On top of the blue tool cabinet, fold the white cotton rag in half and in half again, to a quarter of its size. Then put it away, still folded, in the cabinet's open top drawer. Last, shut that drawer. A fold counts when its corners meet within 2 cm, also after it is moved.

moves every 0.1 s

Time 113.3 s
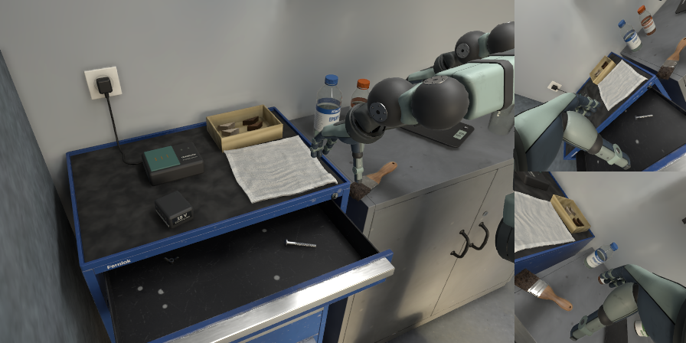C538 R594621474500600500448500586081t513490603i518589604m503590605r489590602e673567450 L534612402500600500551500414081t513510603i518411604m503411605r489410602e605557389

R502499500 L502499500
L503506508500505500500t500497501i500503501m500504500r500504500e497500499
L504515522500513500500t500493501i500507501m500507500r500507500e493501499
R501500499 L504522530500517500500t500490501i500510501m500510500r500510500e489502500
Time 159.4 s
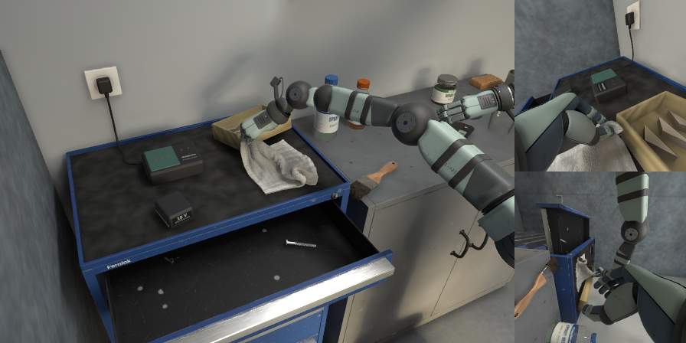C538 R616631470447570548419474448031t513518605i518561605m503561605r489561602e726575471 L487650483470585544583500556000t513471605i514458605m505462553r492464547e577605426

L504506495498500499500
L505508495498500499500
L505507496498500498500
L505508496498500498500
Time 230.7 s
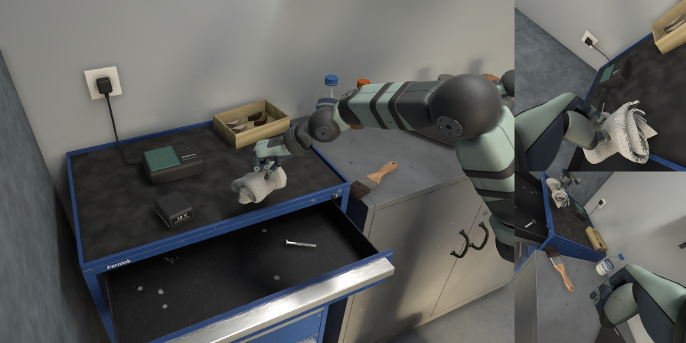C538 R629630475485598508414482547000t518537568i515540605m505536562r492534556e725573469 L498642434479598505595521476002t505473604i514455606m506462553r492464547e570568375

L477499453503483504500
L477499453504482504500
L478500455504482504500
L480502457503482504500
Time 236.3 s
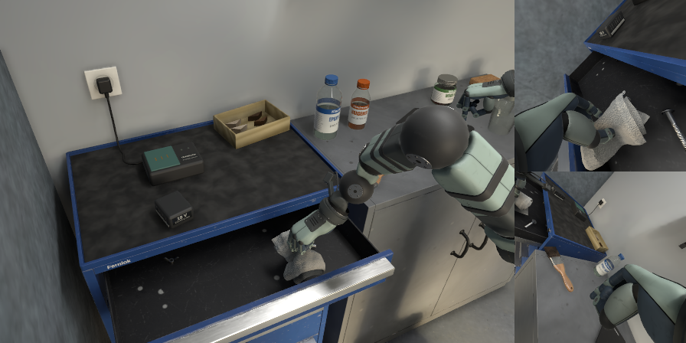C538 R629631475485598508414483547000t518537568i515540605m505536562r492534556e725573469 L521673406494599513591500541008t513474605i513443605m505463557r492465551e560577369

L503493499m500500503r500501502
hold
Lm500500502r500500501
Lr500500501
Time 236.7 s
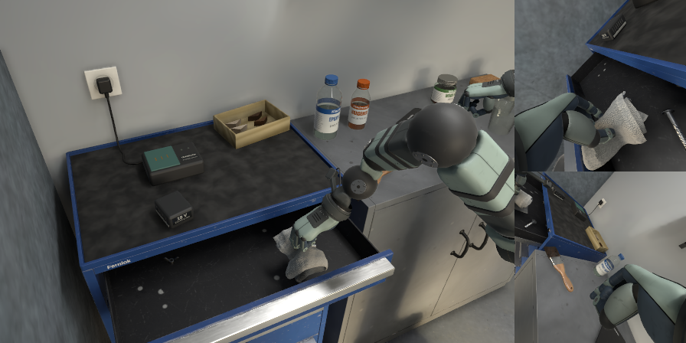C538 R629631475485598508414483547000t518537568i515540605m505536562r492534556e725573469 L521671406494599513591500541008t513474605i513443605m505463560r492466553e561576369

hold
L502498499
Lr500500501
hold
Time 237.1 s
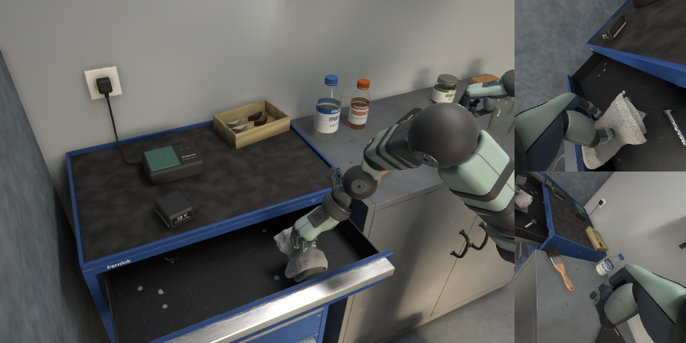C538 R629630475485598508414483547000t518537568i515540605m505536562r492534556e725573469 L522671406494599513591500541008t513474605i513443605m505464561r492466554e561576368

hold
Lm500500501
hold
hold
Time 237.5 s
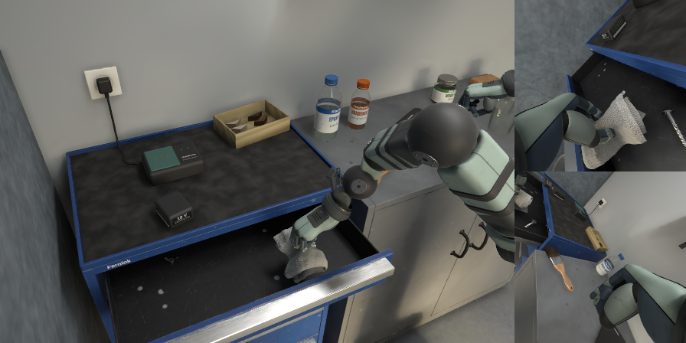C538 R629631475485598508414483547000t518537568i515540605m505536562r492534556e725573469 L521671406494599513591500541008t513474605i513443605m506464561r492466555e561576368

hold
hold
hold
hold
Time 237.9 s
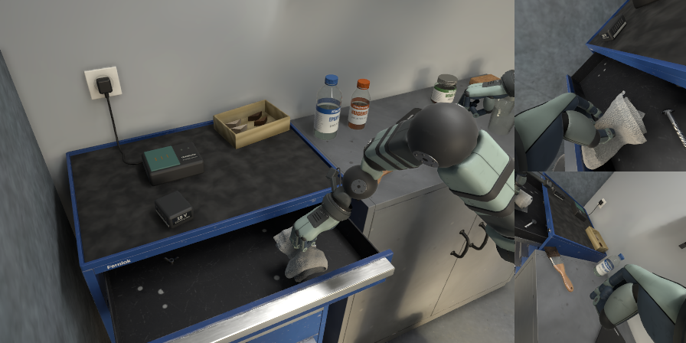C538 R629631475485598508414483547000t518537568i515540605m505536562r492534556e725573469 L521671406494599513591500541008t513474605i513443605m506464562r492466555e561576368

hold
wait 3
L494501498
L486502497
L484503496
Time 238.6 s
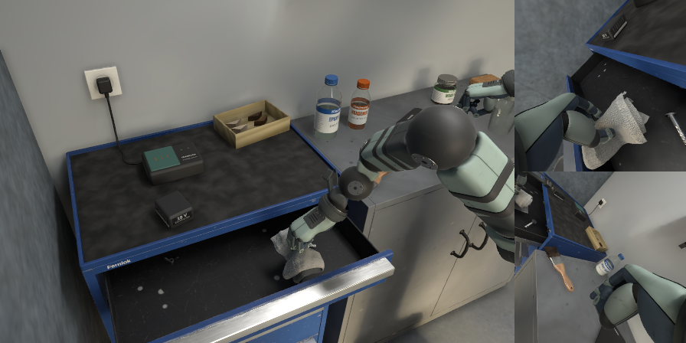C538 R629631475485598508414482547000t518537568i515540605m505536562r492534556e725573469 L519672405494599513591500541008t513474605i513443605m506464562r492466555e560577368

L485503496
L490505497
L495507499
L500510500
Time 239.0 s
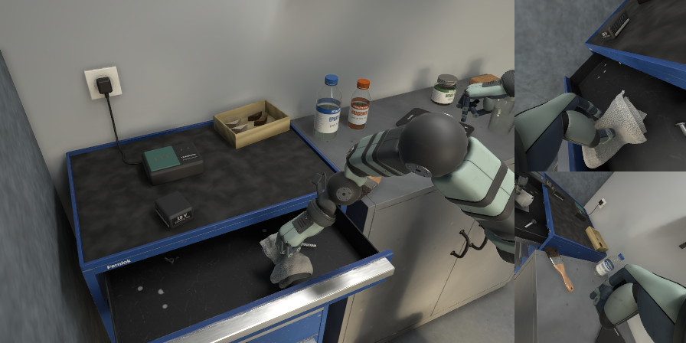C538 R629631474485598508414483547000t518537568i515540605m505536562r492534556e725573469 L513675404494599513591500541008t513474605i513443605m506464562r492466555e558579367

L504512501
L508512502
L509512503
L510512503
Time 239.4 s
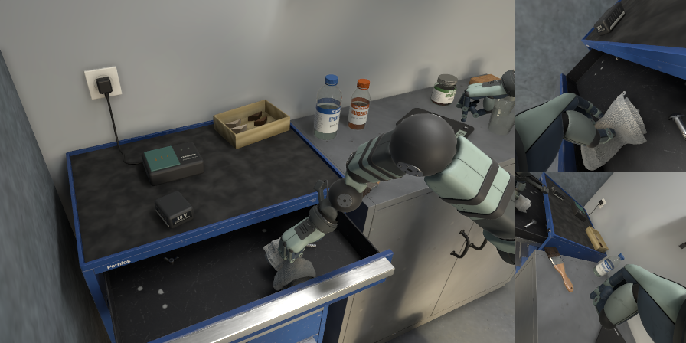C538 R629631475485598508414483547000t518537568i515540605m505536562r492534556e725573469 L516680405494599513591500541008t513474605i513443605m506464562r492466555e556581371

L509511503
L509511503
L509511504
L509511503
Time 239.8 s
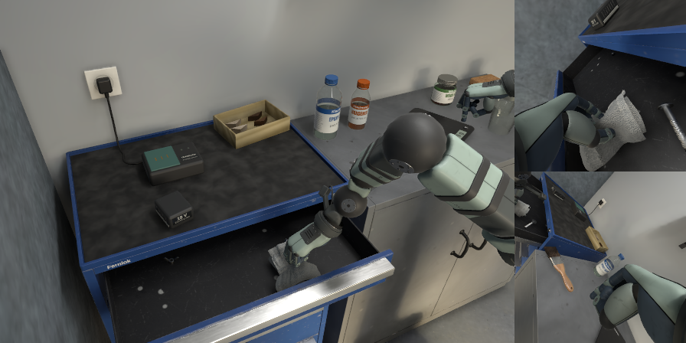C538 R629631475485598508414483547000t518537568i515540605m505536562r492534556e725573469 L519685407494599513591500541008t513474605i513443605m506464562r492466555e555584376

L509510502
L508509503
L508509503
L507509502
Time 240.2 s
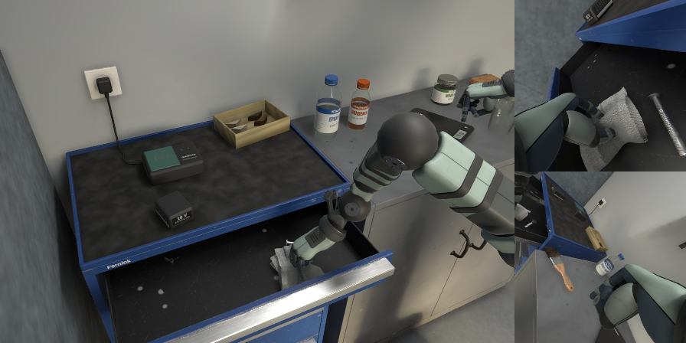C538 R629631475485598508414483547000t518537568i515540605m505536562r492534556e725573469 L522690408494599513591500541008t513474605i513443605m506464562r492466555e555586381

L505508501
L503505501
L502501500
hold
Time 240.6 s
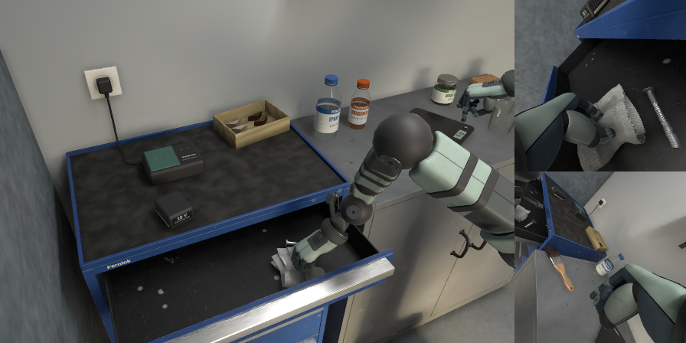C538 R629631475485598508414483547000t518537568i515540605m505536562r492534556e725573469 L524693409494599513591500541008t513474605i513443605m506464562r492466555e554588383

hold
L501494499
L501489499
L501486499
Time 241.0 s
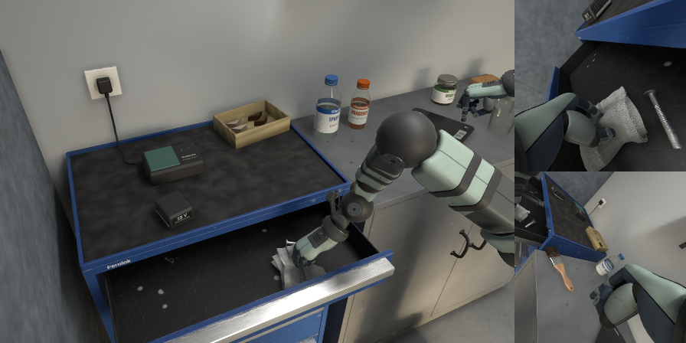C538 R629631475485598508414483547000t518537568i515540605m505536562r492534556e725573469 L524691409494599513591500541008t513474605i513443605m506464562r492466555e555586382

L501487499
L501492500
L501497500
hold
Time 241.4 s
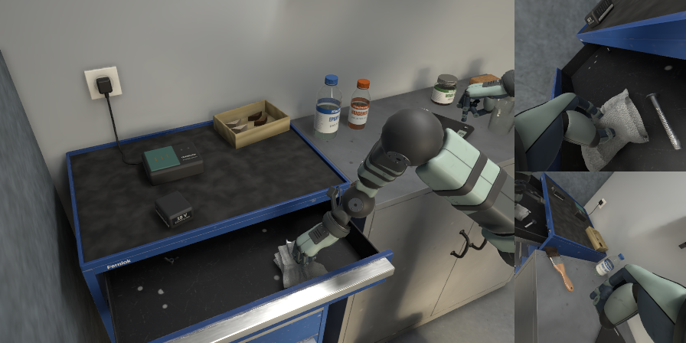C538 R629630475485598508414482547000t518537568i515540605m505536562r492534556e725573469 L524687409494599513591500541008t513474605i513443605m506464562r492466555e556584380

hold
hold
hold
L500488499499500502500e502496498
L499477499498499503500
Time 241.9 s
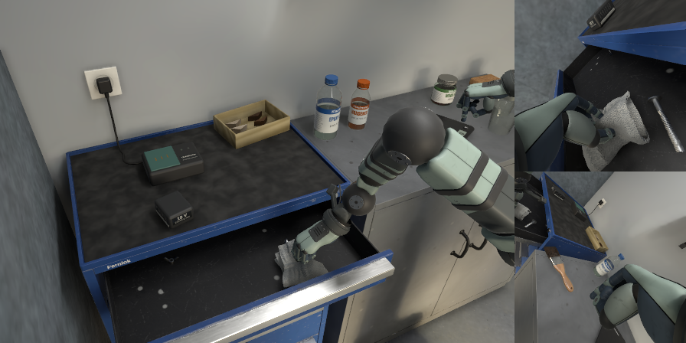C538 R629630475485598508414483547000t518537568i515540605m505536562r492534556e725573469 L523684409493599512591502541008t513474605i513443605m506464562r492466555e556583380

L498474499498499504500
L496475498498499504500
L492477496498499504500
L488480494498500505500
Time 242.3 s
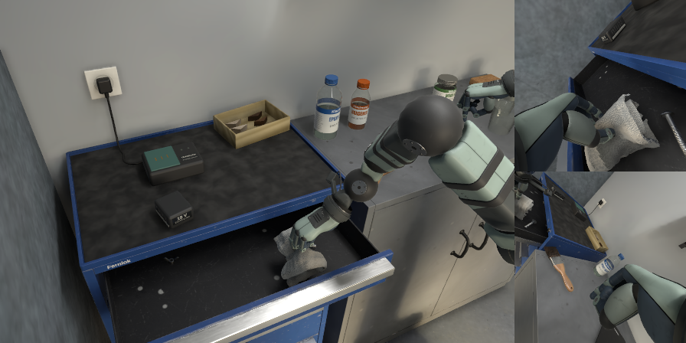C538 R629631475485598508414482547000t518537568i515540605m505536562r492534556e725573469 L520674408487599509590508543008t513474605i513443605m506464562r492466555e561577378

L483483492497500506500
L478486490497499507500
L475491489498499507500
L473494488498499506500
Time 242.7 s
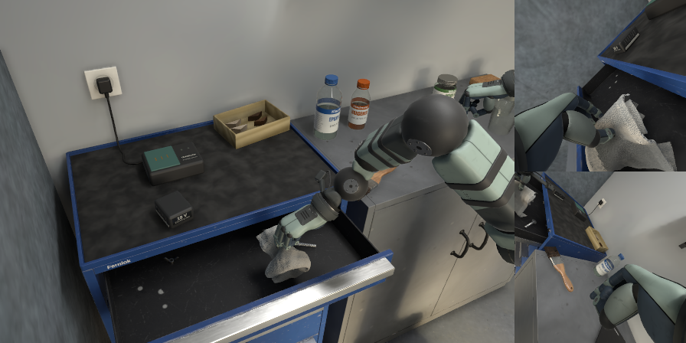C538 R629631475485598508414483547000t518537568i515540605m505536562r492534556e725573469 L510669403477597505588519543008t513474605i513444605m506464562r492466555e561576376

L472497487497499506500
L471499486497499506500
L470500485498499506500e490511495
L470501485498499506500
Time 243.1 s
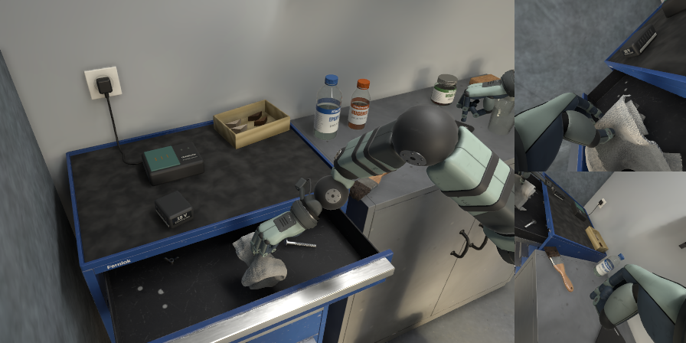C538 R629631475485598508414483547000t518537568i515540605m505536562r492534556e725573469 L496669397469595500586528544008t513474605i513444605m506464562r492466555e558580375

L470501485498499506500
L473500487498500505500
L484499492
L496499497500500502500
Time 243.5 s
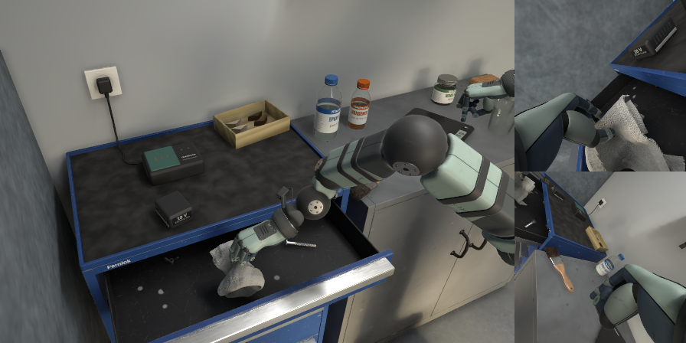C538 R629631475485598508414483547000t518537568i515540605m505536562r492534556e725573469 L486669393464593498584533543008t513474605i513444605m506464562r492466555e555583373

hold
hold
hold
hold
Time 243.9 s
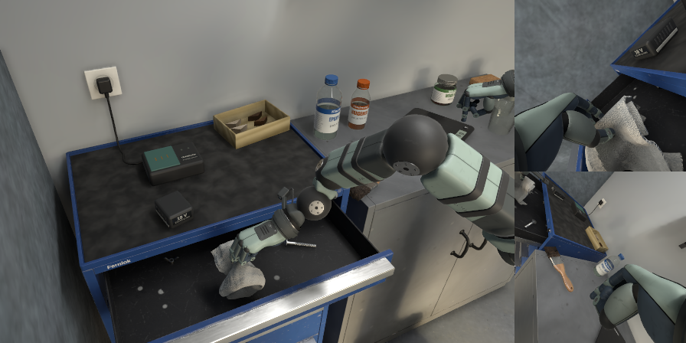C538 R629631475485598508414483547000t518537568i515540605m505536562r492534556e725573469 L486669393463593498584534543008t513474605i513444605m506464562r492466555e555583374

L501499500
L502499501
hold
hold
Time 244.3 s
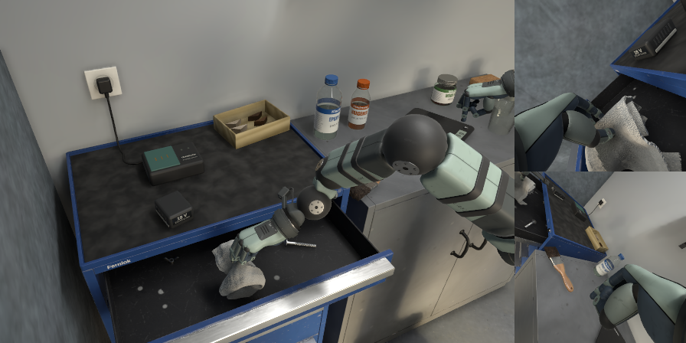C538 R629631475485598508414483547000t518537568i515540605m505536562r492534556e725573469 L486669393463593498584534543008t513474605i513444605m506464562r492466555e555583374

hold
hold
hold
hold
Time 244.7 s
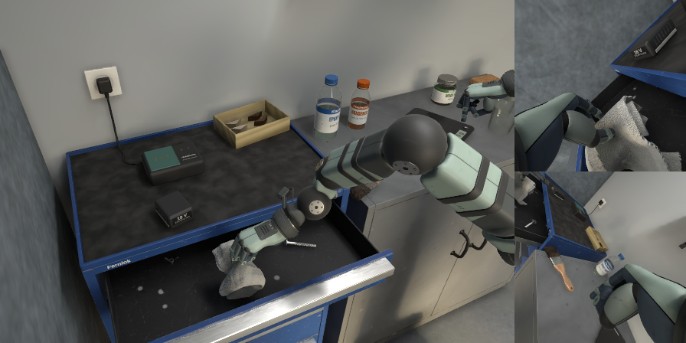C538 R629631475485598508414483547000t518537568i515540605m505536562r492534556e725573469 L487669393463593498584534543008t513474605i513444605m506464562r492466555e555583374

hold
L508504503
L515509506
L517510507
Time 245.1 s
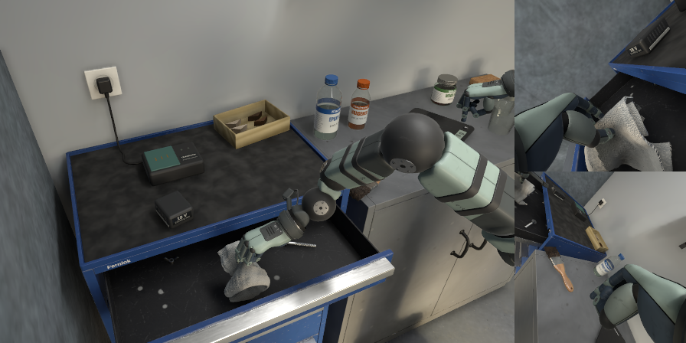C538 R629630474485598508414483547000t518537568i515540605m505536562r492534556e725573469 L490672395463593498584534543008t513474605i513444605m506464562r492466555e555584376

L518510508
L519510508
L519511508
L519511508500500499500
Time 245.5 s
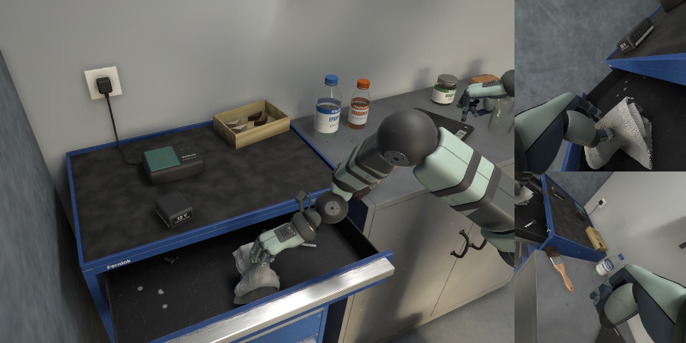C538 R629631475485598508414483547000t518537568i515540605m505536562r492534556e725573469 L498677399463593498584534543008t513474605i513444605m506464562r492466555e555586383

L520511508
L520511508500500499500
L519510508501500498500
L519510508501500496500
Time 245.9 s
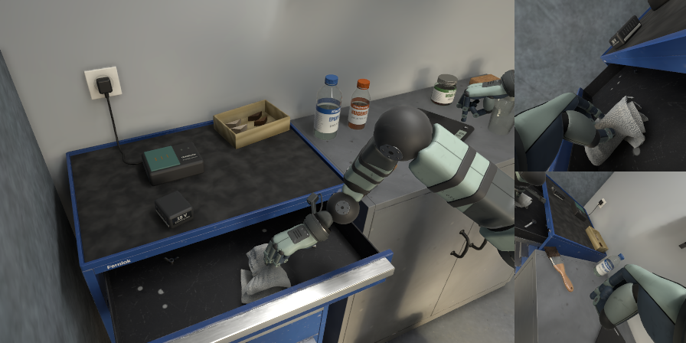C538 R629631475485598508414483547000t518537568i515540605m505536562r492534556e725573469 L506682403466594499585531543008t513474605i513444605m506464562r492466555e556588389

L519510507502500495500
L518511506503501494500
L516510507503501493500
L514509506504501492500
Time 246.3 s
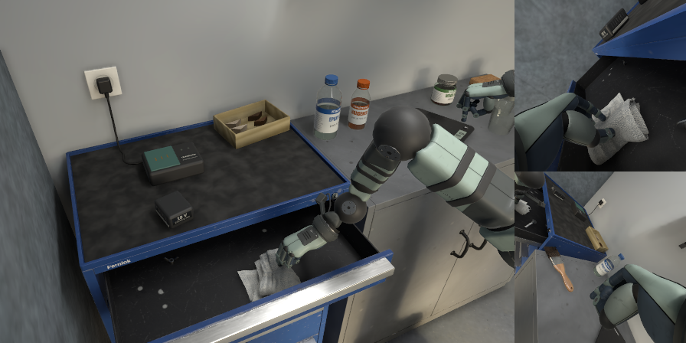C538 R629631475485598508414483547000t518537568i515540605m505536562r492534556e725573469 L513687406475597503588521543007t513473605i513444605m506464562r492466555e556589390

L513509505505502491500e494500484
L512509504505502490500t500505500i500499500m500500501r500500501e493502482
L511508503504502490500t500509500i500495500e494503484
L509507503504501492500t500511500i500492500
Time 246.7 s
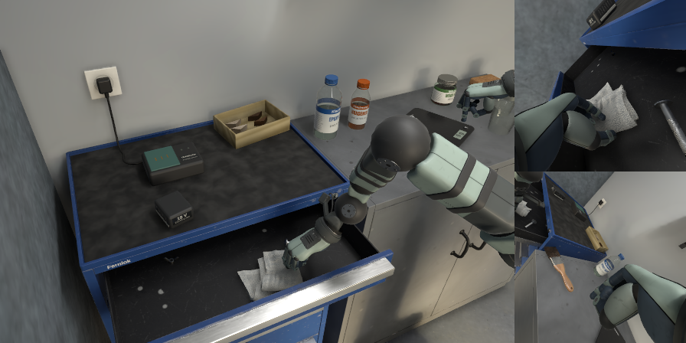C538 R629630474485598508414483547000t518537568i515540605m505536562r492534556e725573469 L518691408489599510591506542014t513479605i513441605m506464562r492466556e554589383

L508507503503501493500t500510500i500492500
L505504502502501496500i500494500
Li500496500
hold
hold
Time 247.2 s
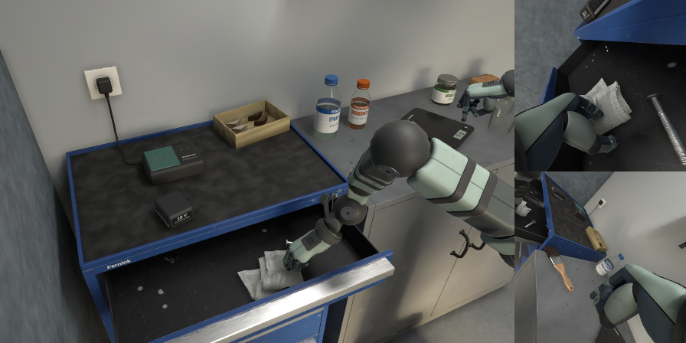C538 R629630475485598508414482547000t518537568i515540605m505536562r492534556e725573469 L520693409494599513591500541026t513487605i513434605m506464562r492466556e552590380

L498491498
L495482497
L495478496
L495478496i500501500
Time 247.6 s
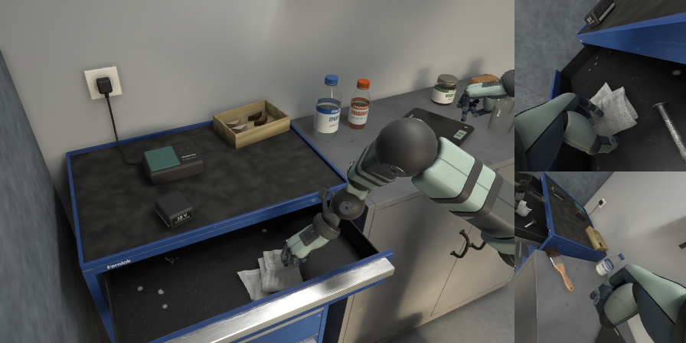C538 R629631475485598508414483547000t518537568i515540605m505536562r492534556e725573469 L518687408494599513591500541026t513487605i513433605m506464562r492466556e554586376

L495478497
L495479497
L497487498
hold
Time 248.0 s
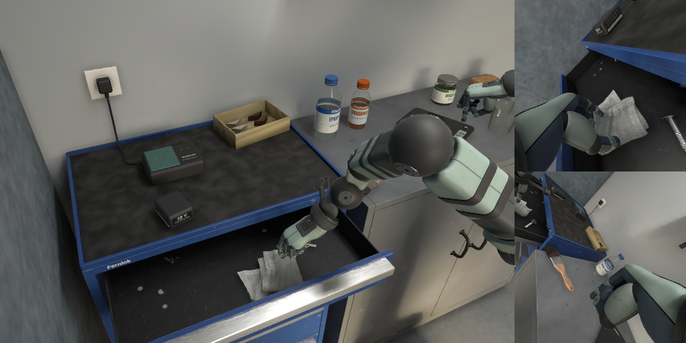C538 R629630475485598508414482547000t518537568i515540605m505536562r492534556e725573469 L516679407494599513591500541026t513487605i513434605m506464562r492466556e556582371

hold
hold
L492505498t500497500i500503500
L483512496t500493499i500506500m500500499r500500499
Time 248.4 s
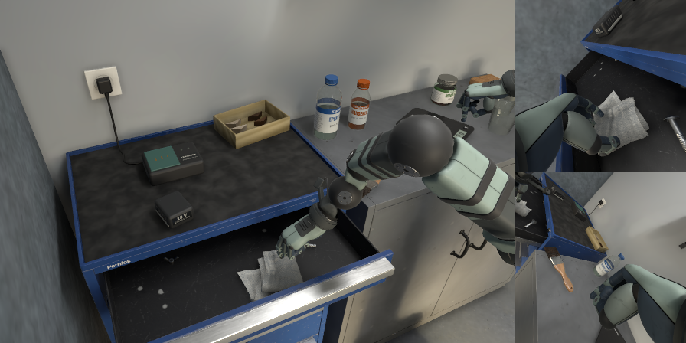C538 R629631475485598508414483547000t518537568i515540605m505536562r492534556e725573469 L515679407494599513591500541026t513487605i513434605m506464562r492466556e556583371

L481516496t500498500i500501500m499500500r499500500
L484516497t500497500i500503500
L490515498t500501500i500499500
L495514498
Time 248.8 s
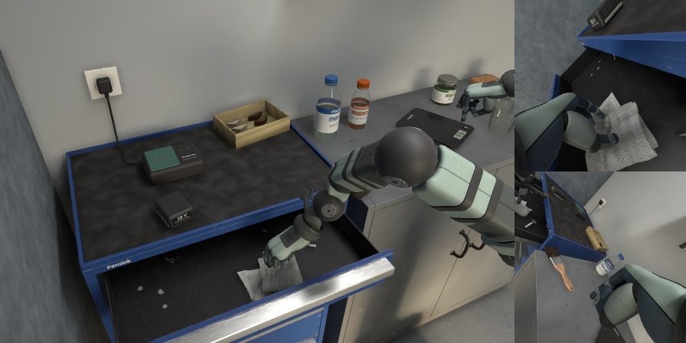C538 R629631475485598508414483547000t518537568i515540605m505536562r492534556e725573469 L507687405494599512591500542020t513483605i513438605m505464562r491466555e552588372

L499514499r501500500
L501512499
L501507499
hold
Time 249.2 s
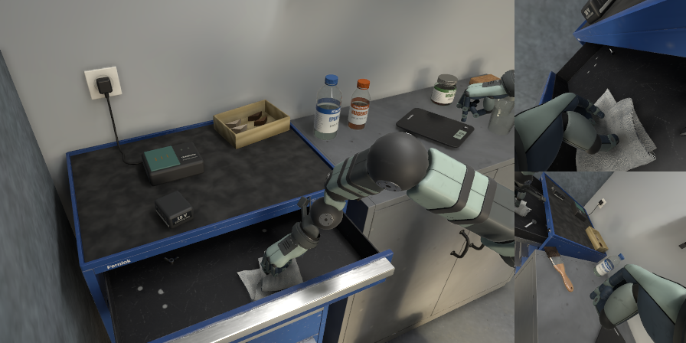C538 R629631475485598508414483547000t518537568i515540605m505536562r492534556e725573469 L506692405494599512591501542022t513484604i513437605m505464562r492466555e550591374

hold
hold
L501502500
L501504500t499499500e497506500
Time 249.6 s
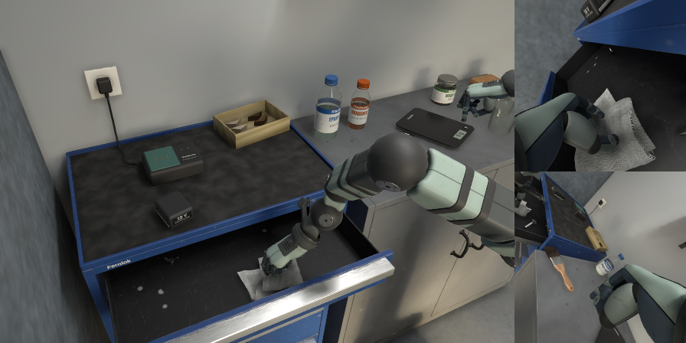C538 R629630475485598508414482547000t518537568i515540605m505536562r492534556e725573469 L507693405494599512591500542022t513484604i513437605m505464562r492466555e550592374

Le497505499
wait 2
L501501499500500500500
hold
L500500499t500498500i500501500m501500500
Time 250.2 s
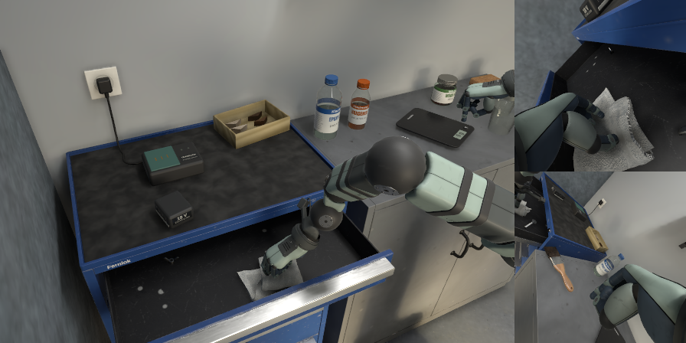C538 R629631475485598508414482547000t518537568i515540605m505536562r492534556e725573469 L507693405494599513591500542021t512484604i513437605m505464562r492466555e549593373

L499501499t500495500i500505500
L498501498
L498501497t500495500i500505500
L498501497t500495500i500505500
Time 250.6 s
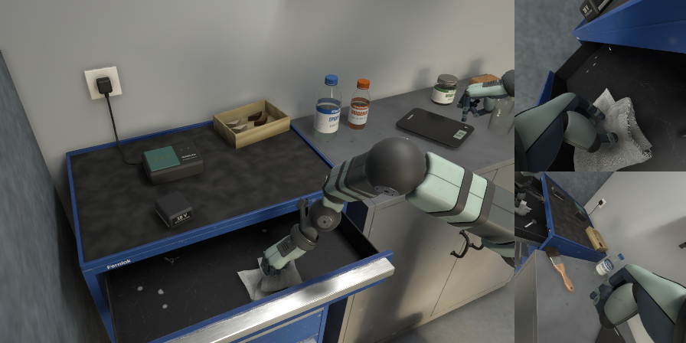C538 R629631475485598508414482547000t518537568i515540605m505536562r492534556e725573469 L506694405494599513591500542017t513481605i513441605m506464562r492466555e549593373

L497501498t500495500i500505500
L497501498t500495500i500505500
L498501498t500494500i500505500
L498501498t500494500i500506500
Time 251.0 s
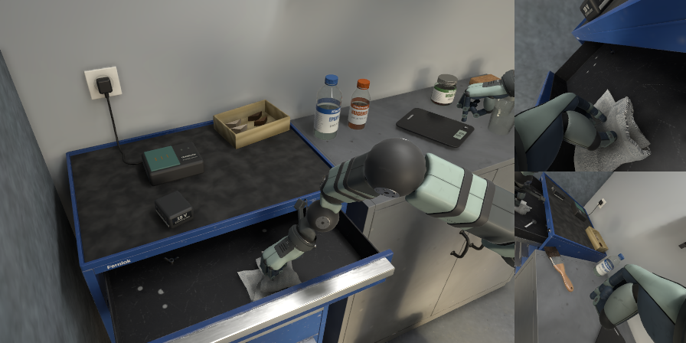C538 R630631475485598508414482547000t518537568i515540605m505536562r492534556e725573469 L505694404494599513591500542012t513479605i513446606m506464562r492466555e549593373

L497501497t500493500i501506500
L497501497t500496499i501507499
L497501498i501508500
L498501498i501507499
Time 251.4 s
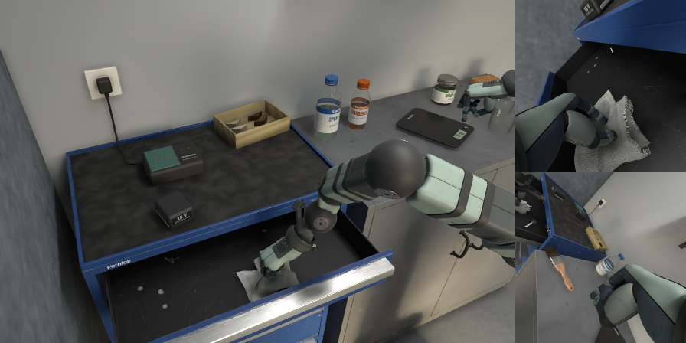C538 R630630475485598508414482547000t518537568i515540605m505536562r492534556e725573469 L503693404494599513591500542009t513478605i513451606m506464562r492466555e549593372

L499501498i501508499
Li501508498
hold
Lt500495499i501504499
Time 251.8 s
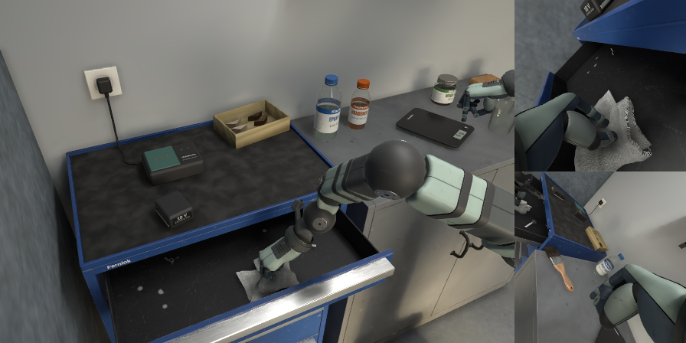C538 R629631475485598508414482547000t518537568i515540605m505536562r492534556e725573469 L503693404494599513591500542008t513479605i514455606m506464562r492466555e549593372

Lt501483496i503514495m500500499r500500499
Lt502472491i505524488m500500497r500500497
L502496499t503465485i504531481
L504490500m500500497r500500498
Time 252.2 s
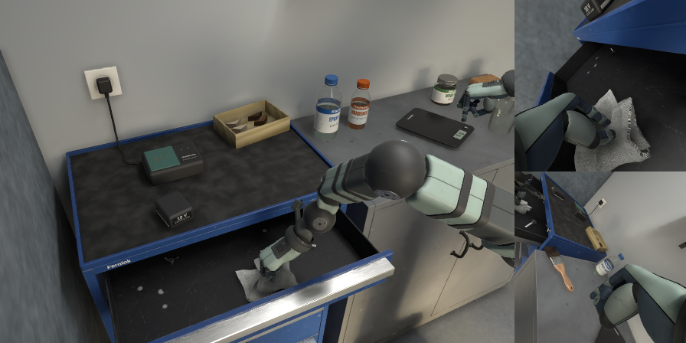C538 R629631475485598508414483547000t518537568i515540605m505536562r492534556e725573469 L503693404494599513591500542001t512475605i515459605m506464560r492466553e549593372

L507488501t504467485i505529481m500500497r500500498
L509488503499500502500t505467485r500500498
L510489504498500503500m500500497r500500498
L512491505498500504500r500500498
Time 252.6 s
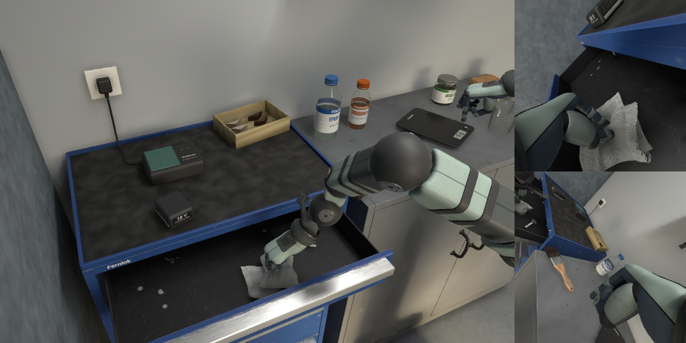C538 R629630474485598508414483547000t518537568i515540605m505536562r492534556e725573469 L505689405493599512591502542000t511474605i515459605m506464557r492466551e551590373

L513493505498499505500i506530480m500500497r500500498
L513495505498499505500r500500498
L513495504497499505500m500499498r500499498
L513495504497499505500t505467485
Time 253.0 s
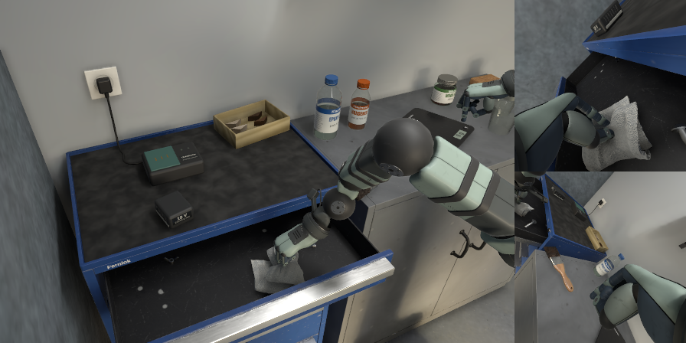C538 R629631475485598508414483547000t518537568i515540605m505536562r492534556e725573469 L511686407485599508590510543000t511474605i515459605m506463554r492466548e554588380

L509496503498500504500
L504498501500500502500r499499499
hold
hold
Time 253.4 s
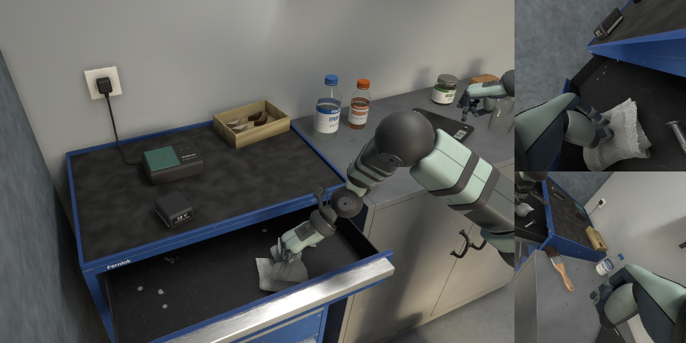C538 R629631475485598508414483547000t518537568i515540605m505536562r492534556e725573469 L513685408481598507589514543000t511473605i515458605m506462553r491464547e555587384

hold
L501499500
L502496500
L504491500499500501500
